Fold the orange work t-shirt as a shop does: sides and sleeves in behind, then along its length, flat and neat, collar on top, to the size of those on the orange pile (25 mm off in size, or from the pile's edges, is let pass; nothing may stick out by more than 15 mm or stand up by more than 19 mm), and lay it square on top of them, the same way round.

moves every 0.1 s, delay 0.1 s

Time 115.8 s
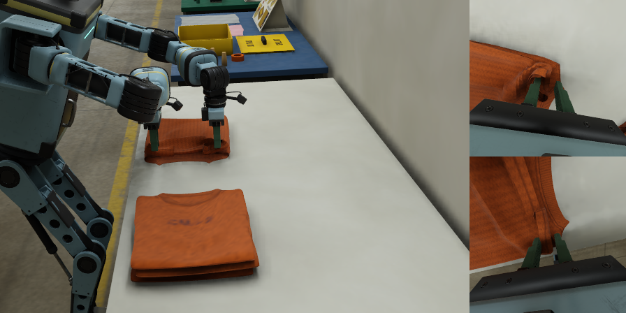C524 R432684678500600495504495400028e437618605 L481685681500600496504496400028e437619746

R500487499 L500486499
R500485502 L499485502
R500485504501500501500e503489502 L499485504501500500500
R499485505 L500485505
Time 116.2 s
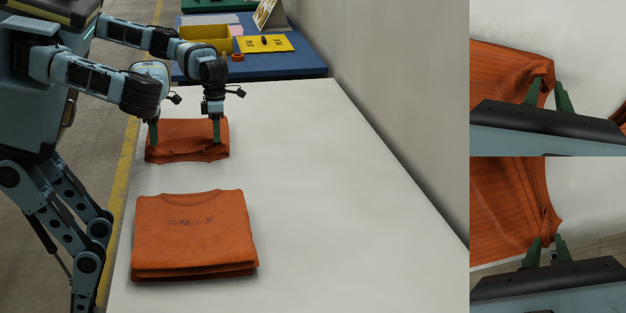C524 R432679677501600492504492400028e438615606 L481679680501600492505492400028e438617748

R499487505 L500487506
R499493503 L499493504
hold
hold
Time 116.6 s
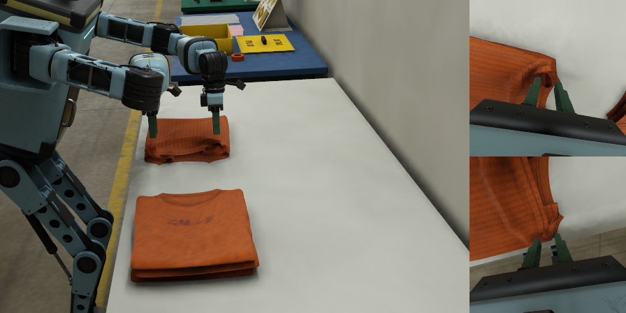C524 R432674679500600493505493400028e439612607 L481674682501600493505493400028e439615751

hold
hold
hold
hold
R501500506501500500500 L498500505501500500500
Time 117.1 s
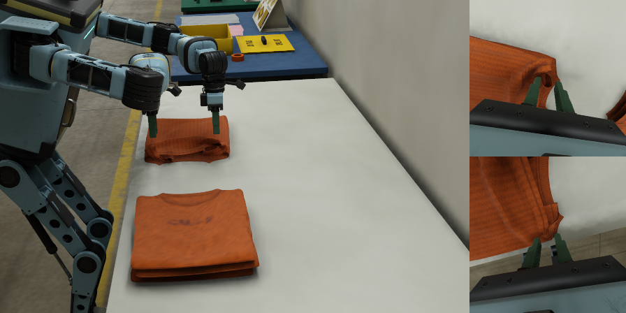C524 R432674679500600493504493400028e439612607 L481674682501600493505493400028e439615751

R501500512503500500500 L496500511503500501500
R500500516503500500500 L496501515503500501500
R500501518503500500500 L495501516503500500500e503496514
R499501520504500500500 L494501519504500500500
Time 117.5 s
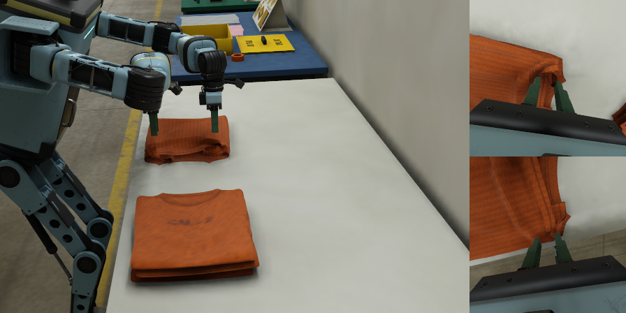C524 R432674684500600496504496400028e440613609 L480674687500600496505496400028e439615754

R499501521505500500500 L494501521505500500500
R500501522505500500500 L494502522505500501500
R500502524505500501500 L494502523505500501500
R499503525506500501500 L495503524506500501500
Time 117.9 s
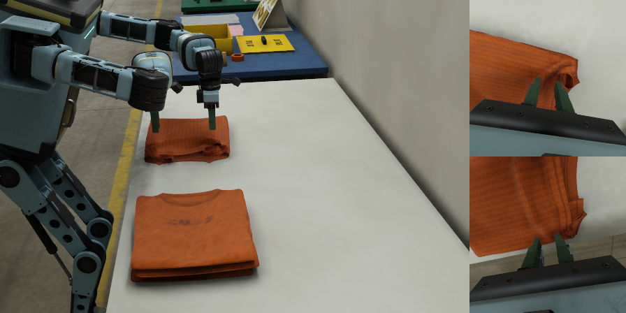C524 R432674694500600503504503400028e441615615 L477675696500600503505503400028e440614761

R498503525506500500500e502505514 L496504524506500500500
R498505527506500500500e502505516 L497505526506500500500
R498506529506500500500 L498506528506500501500
R498509527506500501500 L498509528506500501500
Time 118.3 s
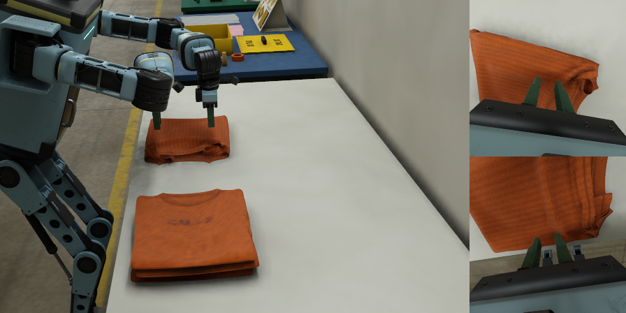C524 R432676705499599512504512401028e443618622 L476677707500599512505512401028e440614768

R498511523506500501500 L498512524506500501500
R499512516505500500500 L499512515505500500500
R499512509504500500500 L500513507504500500500
R500514503503500500500 L500514503
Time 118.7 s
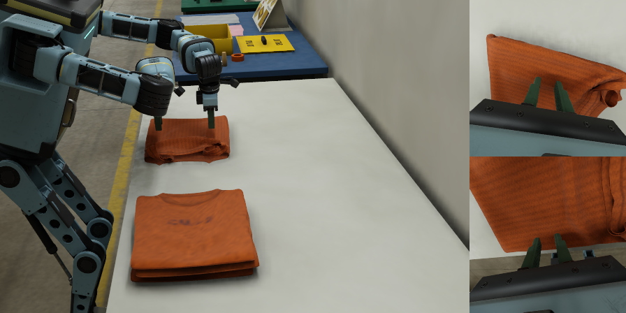C524 R432681714499598519504519402028e442623627 L476682716500598519504519402028e439615772

R500516500 L500515500
R500515499 L500515499e500504496
R500513498 L500514498
R500508495 L501508496
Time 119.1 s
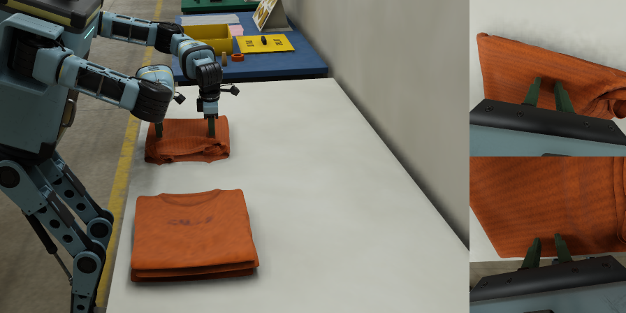C524 R432687714499598521504521402028e440627626 L476688716499598521504521402028e439618771

R501503493499500500500 L500503494499500500500
R501500492 L500500492
R501500492498500500500 L501500491499500500500
R501501490e501495494 L501500490498500500500
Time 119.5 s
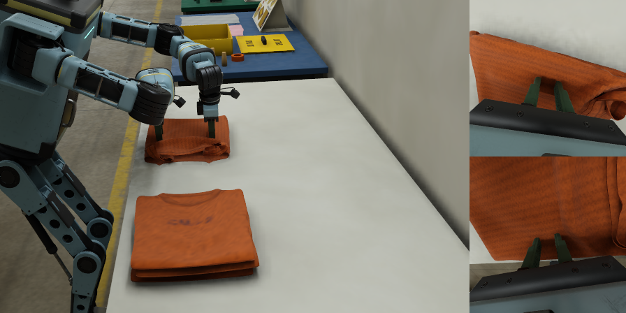C524 R432689711499598520504520402028e440628624 L476689713499598520504520402028e439619768

R501501490499500500500 L501500489
R500500489498500500500 L501501489498500500500
R500500488 L501501488
R501501487498500499500 L501501488498500500500
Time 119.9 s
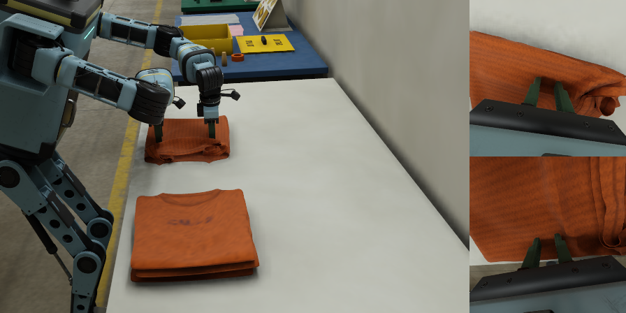C524 R432689706499599517504517402028e440626621 L476690709499599517505517402028e439619765

R501501487498500499500 L500500486
R501501486498500500500 L500501486498500500500
R501501486498500500500 L501501486498500499500
R502501485497500500500 L502501485497500499500
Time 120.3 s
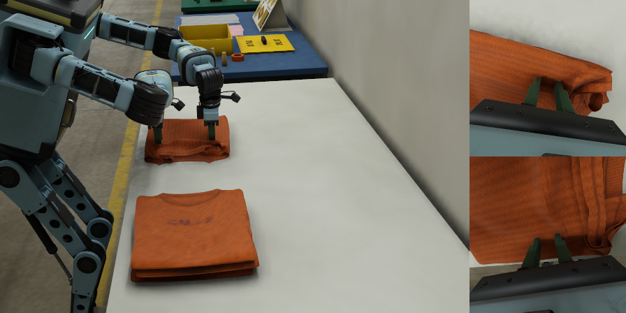C524 R432689701499599515504515401028e439626617 L476690703499599515504515401028e439620761

R502501484496500500503 L501501484496500500500
R501501484495500500503 L501501484495500500500
R501502483495500500500 L501501483495500499500
R501502483495500499500 L501501483495500499500
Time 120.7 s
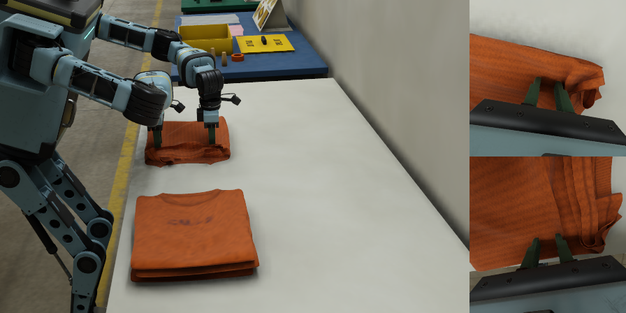C524 R433690694499600509504509400030e438625614 L477690696500600509504509400028e438621757

R501502483496500499500e500493493 L501502483496500500500
R502501482496500500497 L502501482496500500500
R502501482496500500500 L502501482496500500500
R501501482496500500500 L501501481496500499500e498498487
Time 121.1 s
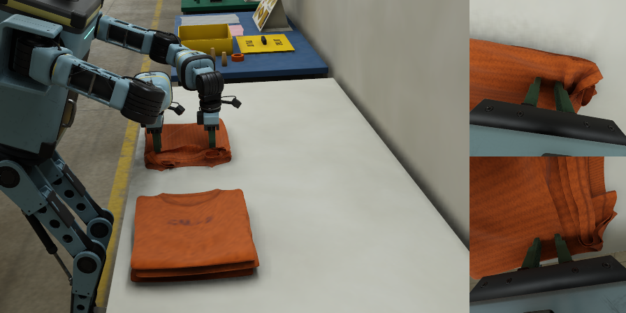C524 R433690686500600503504503400027e438622610 L477691688500600502504502400028e437622752

R501501481496500500500 L501501482496500499500e498498487
R502501481496500500500 L502500482497500500500e497498486
R501502482497500500500 L501502483497500500500
R501501484497500500503 L501501483496500499500
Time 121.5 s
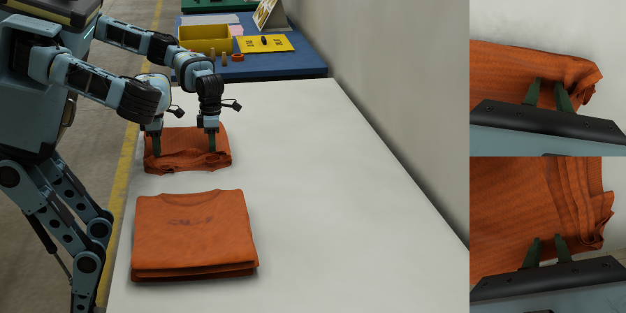C524 R433691678500600497504497400027e436620605 L477691680500600497504497400028e436622746

R502500485496500499503 L501499485496500499500
R501497487497500499497 L501497488
R501494489498500500500 L501494489498500500500
R501490492 L501490491
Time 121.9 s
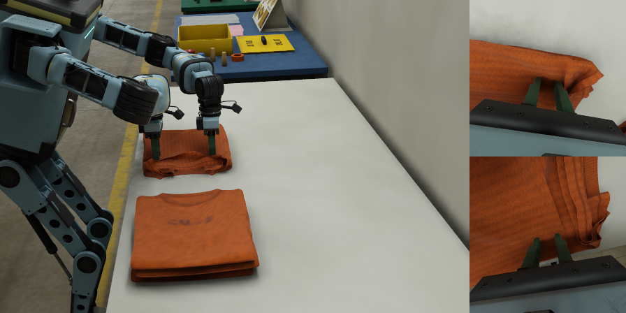C524 R433690672501600493504493400027e435619601 L477690675500600493504493400028e435622742

R501487494499500500500 L501487494499500500500
R500487497 L500487497
R500488501 L499488500
R500489503501500500503 L500489503501500500500
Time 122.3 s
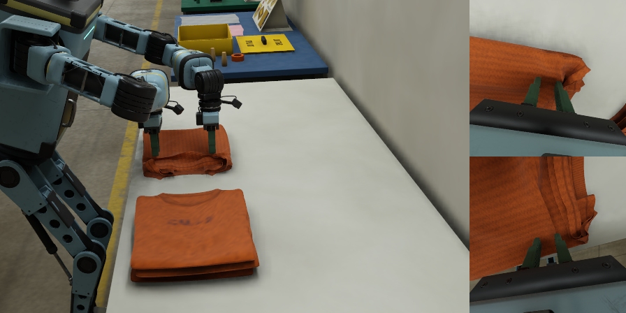C524 R434685670501600492504492400027e434616599 L477685672500600492504492400028e435620740

R500490504 L500490504
R499491504 L500491505501500500500
R499491506501500501500 L500491506
R500491507 L500491506501500500500
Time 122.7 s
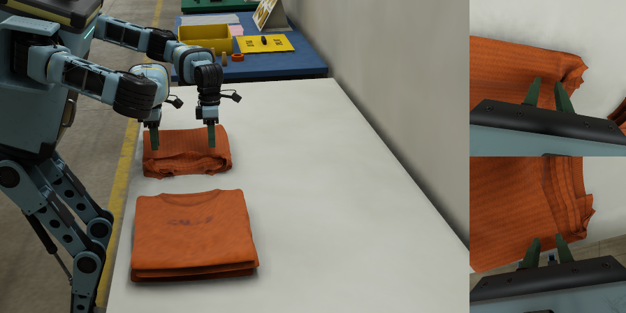C524 R433680672500600493504493400030e435614600 L478681674501600493505493400028e436618742

R500492507501500500500 L499492507
R500493507 L499493507501500500500
R499494507 L500494507
L500496504
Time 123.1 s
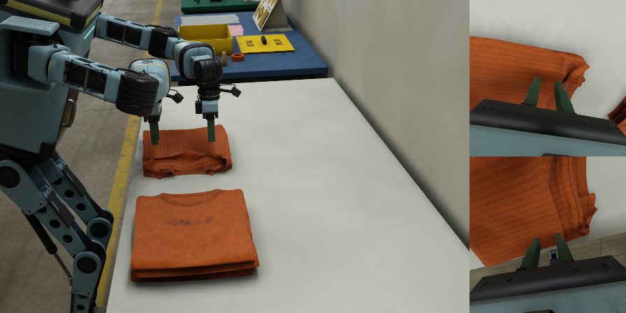C524 R434677675500600494504494400030e436613601 L477678677501600494504494400028e437617746

R500499501
hold
hold
R503500496501494500505e499494495 L496500509501501501500
R505499493501489500510 L492500518
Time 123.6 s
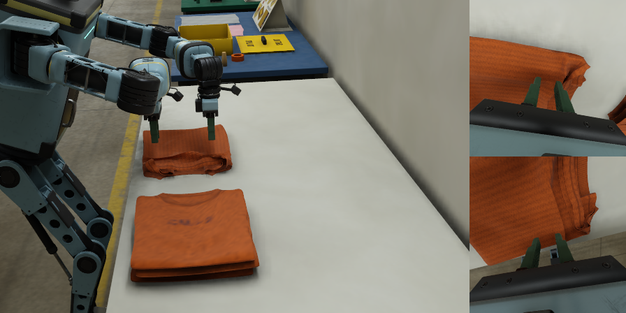C524 R433676676500600494504494400030e437613603 L477677678501600494505494400028e438616747

R507498492501487500500 L491501522501500500500e504499527
R507499492501486501505 L490501521501501500497
R507499492501486501500 L490501520501501500500
R507499493501486500505 L490501518
